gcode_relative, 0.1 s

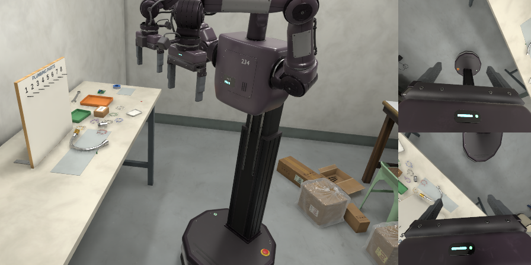R 375 -244 1234, 0 0 -100, -6 100 0, 110. L 501 106 1270, 0 0 -100, 0 -100 0, 110. Base. Camera 1083 749 1594, -63 -62 -47, -73 68 8

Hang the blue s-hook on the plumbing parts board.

T1 G91 G1 X-3.5 Y-17.3 Z-15.7 A0.0 B0.1 C5.2 S70.0
M100 (base) 0.3 0.2 0.0
